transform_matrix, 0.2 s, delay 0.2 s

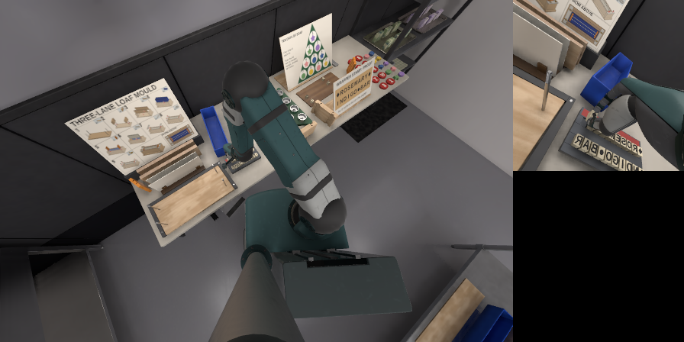R 409 298 68, -8 14 -99, 90 43 -1, 4, tips 16 34 124, 16 60 125, 7 44 63. Base. Head -3 68. Camera -3 171 893, 37 -2 -93, -5 -100 0
matrix: -0.425 0.902 -0.079 0.409 0.891 0.432 0.137 0.298 0.157 -0.013 -0.987 0.068; gripper: 0.004; thumb: 0.016 0.034 0.124; index: 0.016 0.060 0.125; middle: 0.007 0.044 0.063
base: 0.000 0.000 0.000
head: -0.046 1.187

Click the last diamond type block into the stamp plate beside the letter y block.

matrix: -0.425 0.902 -0.079 0.409 0.891 0.432 0.137 0.299 0.158 -0.012 -0.987 0.064; gripper: 0.000; thumb: 0.019 0.063 0.110; index: 0.021 0.030 0.110; middle: 0.007 0.045 0.063
